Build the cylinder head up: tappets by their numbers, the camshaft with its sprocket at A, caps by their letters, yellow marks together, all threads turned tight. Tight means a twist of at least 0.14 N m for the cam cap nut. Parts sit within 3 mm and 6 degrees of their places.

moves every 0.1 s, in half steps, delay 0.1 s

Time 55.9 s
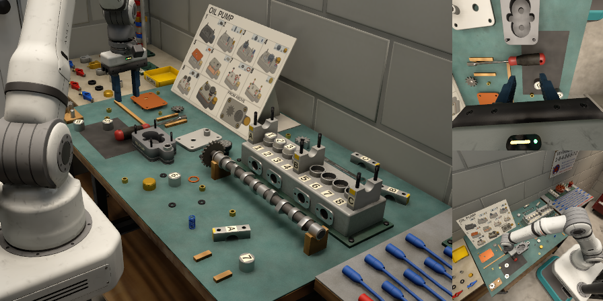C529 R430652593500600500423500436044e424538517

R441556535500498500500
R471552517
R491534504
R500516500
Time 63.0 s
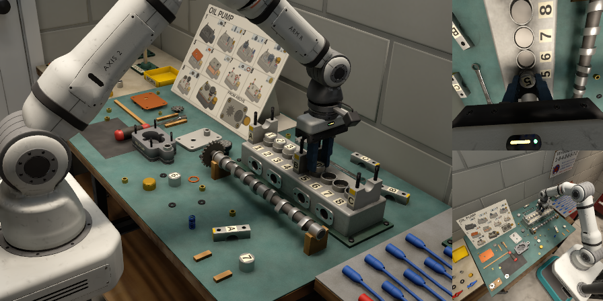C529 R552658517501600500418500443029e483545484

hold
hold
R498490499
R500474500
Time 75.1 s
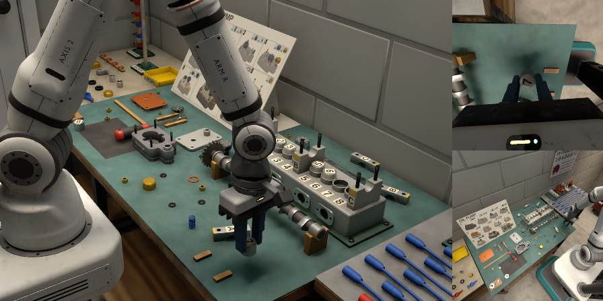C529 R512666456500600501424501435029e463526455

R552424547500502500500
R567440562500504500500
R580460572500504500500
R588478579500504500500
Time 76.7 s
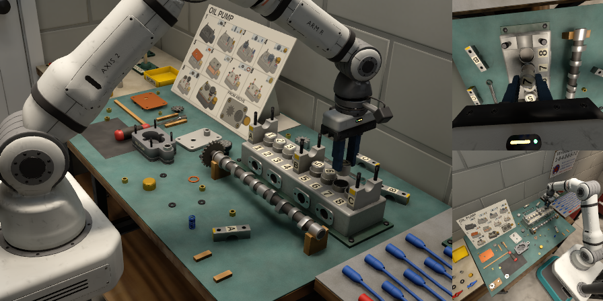C529 R562649502501600500418501443029e485544476

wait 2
R498512499
R498522499502500501500
R500530500
R500526500
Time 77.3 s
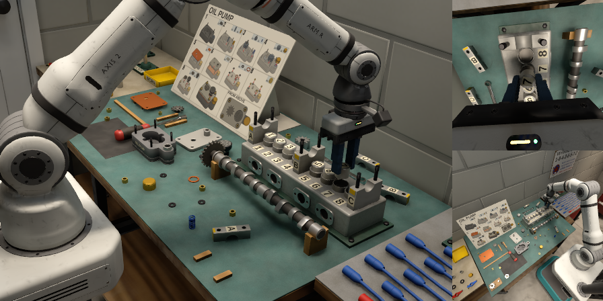C529 R562652502500600501418500443029e486545476

R500524500
R500520500
R500518500
R500514500
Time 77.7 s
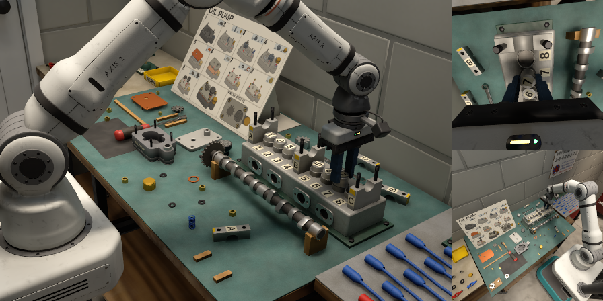C529 R562657502500600501418501443029e488547476

R500508500
hold
hold
R498502499500500500512
hold
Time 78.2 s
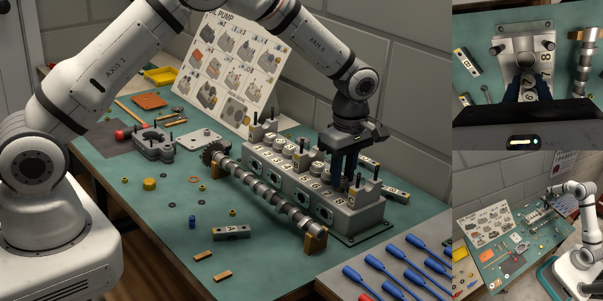C529 R562659502500600501418501443029e489548477

hold
R500500500
hold
hold
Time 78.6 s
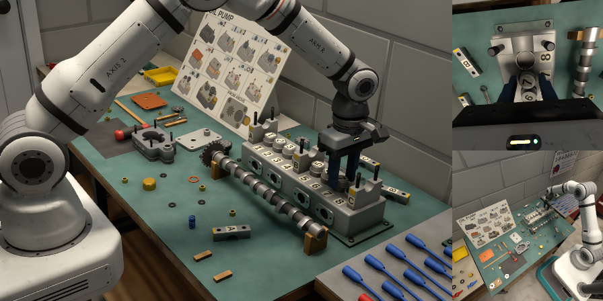C529 R562659502500600501418501443041e489548477

R500490500
R500476500
R496452503
R490426506
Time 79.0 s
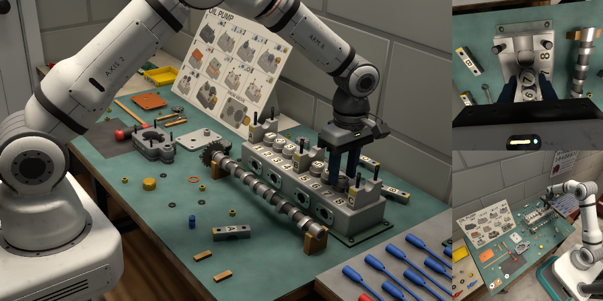C529 R562656502500600501418500443041e488547476

R474414516500502500500
R452416527500506500500
R429438542500508500503
R409464554500510500500
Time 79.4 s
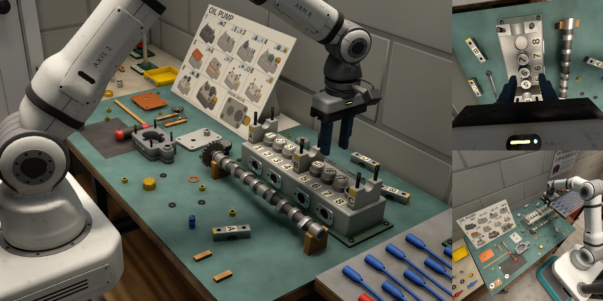C529 R555639506500600501416501445041e479539476

R396488561499512502500
R391504563499512502500
R390512565500512500500
R390514565500512500500
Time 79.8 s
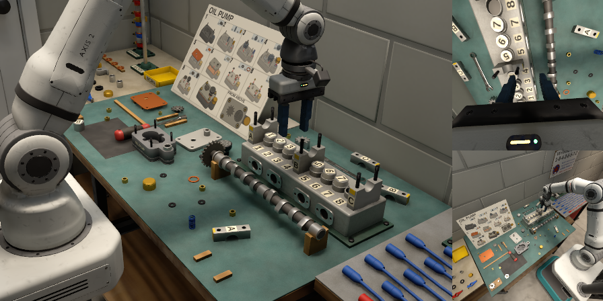C529 R533637519500600500412500452044e466531479

R390512565502512501500
R390512565502512501500
R390512565500512500500
R389514567499512502500
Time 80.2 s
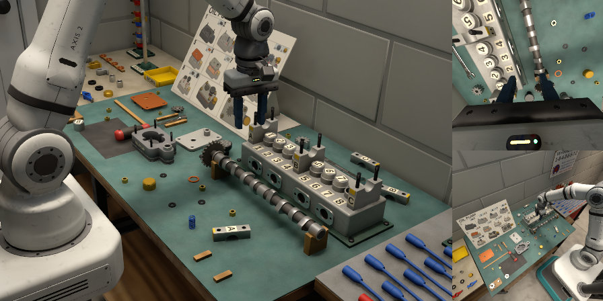C529 R510640532501600501408501460044e454526482

R390514565501512503500
R392514566502514501500
R392512566500514500500
R389512567500512500500
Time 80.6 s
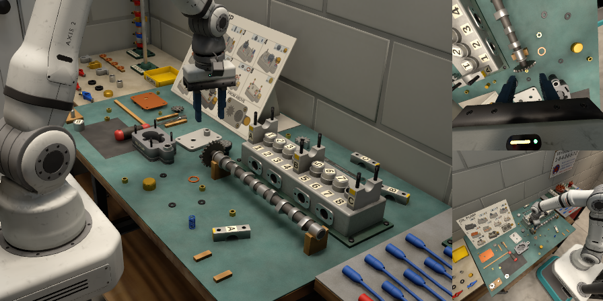C529 R487643546501600500405501469044e445525487

R389512567502512501500
R390512565502512501500
R392514566501512503500
R391514568499512502500
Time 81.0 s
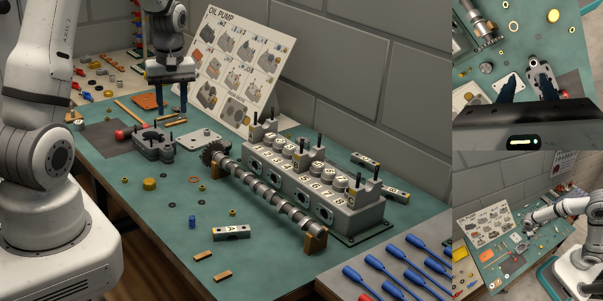C529 R464645559501600500402501478044e437525493

R391514568499512502500
R391512568502512501500
R391514568502512501500
R391514568502512501500
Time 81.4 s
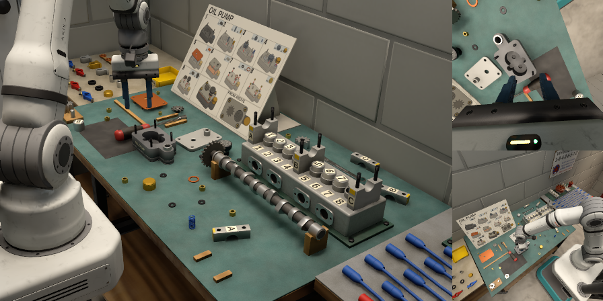C529 R441648572501600500401501487044e429528502

R390514569500512500500
R391512568500512500500
R391514568501512503500
R391514568501512503500
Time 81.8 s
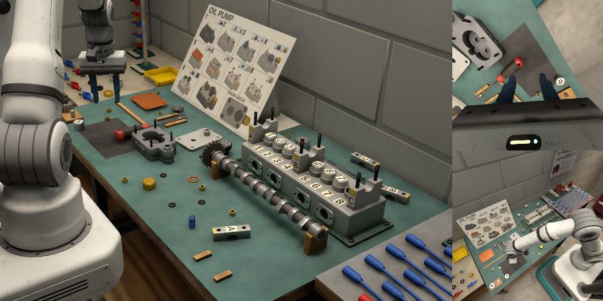C529 R418651586501600500400501495044e420534512

R401524562502512501500
R418544550502510501500
R445554533
R476550517
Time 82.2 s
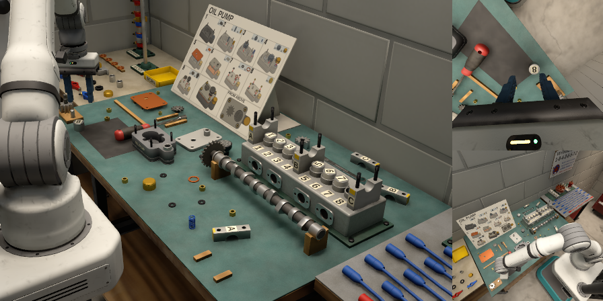C529 R399658597500600500400500503044e410543522

R493534505
R500516500500502500500
hold
hold
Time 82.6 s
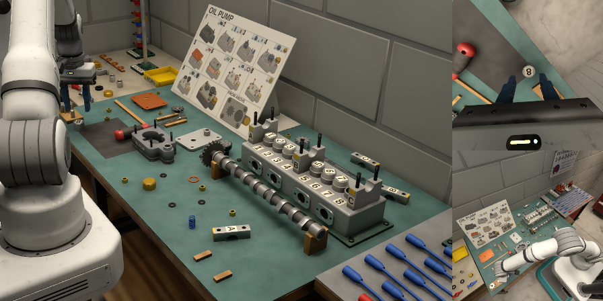C529 R397664599500600500400500504044e408547526

R503498499
hold
hold
R503498499
hold
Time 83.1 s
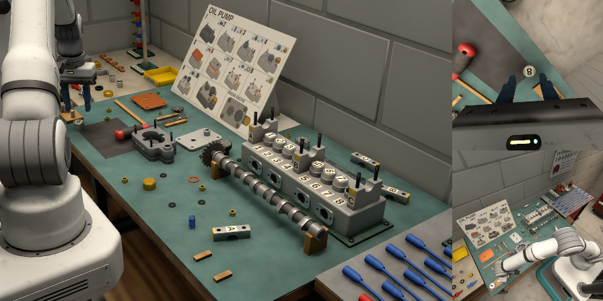C529 R397664598500600500400500504044e408547526

hold
hold
R497514501
R496528500
R494542499
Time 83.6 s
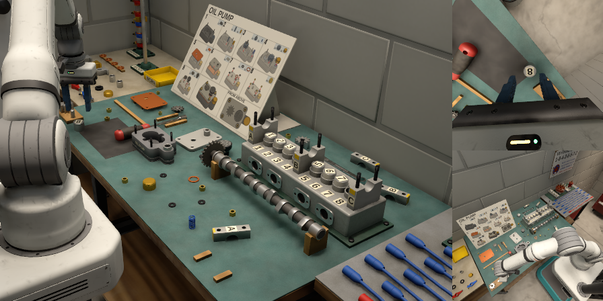C529 R397664598500600500400500504044e408548527

R494546499
R498540499
R500528500500500500476
R500514500
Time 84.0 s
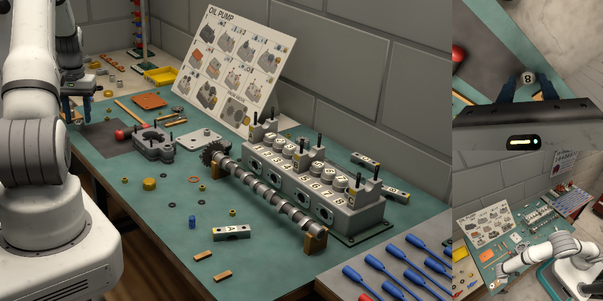C529 R396673598500600500400500504044e407552530

hold
hold
hold
hold
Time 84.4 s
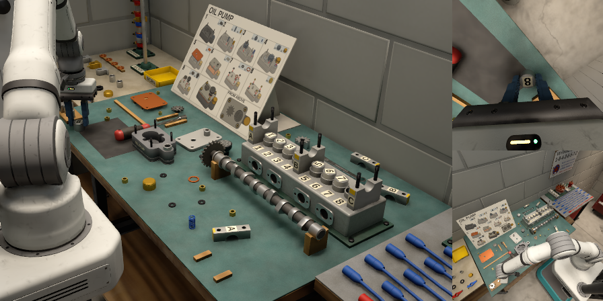C529 R396675598500600500400500504029e407553531

R500496500
R500482500
R501464498
R507438495502498501500
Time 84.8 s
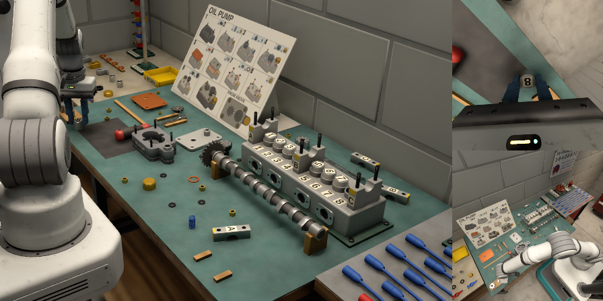C529 R396673598500600500400500504029e407552531

R516416490
R533408479500496500500
R552416468498494499500
R573434454498492499500
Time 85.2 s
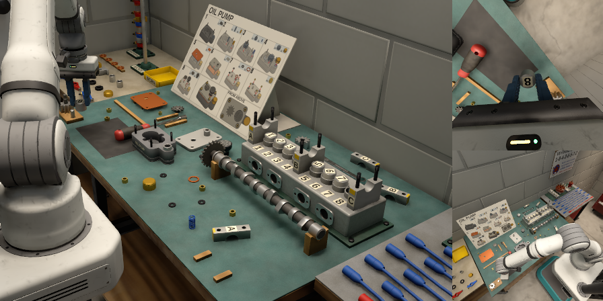C529 R401656595500600501400500502029e410543523

R592454444498490499500
R604472434500490500500
R609484432500488500500
R609488432498488499500
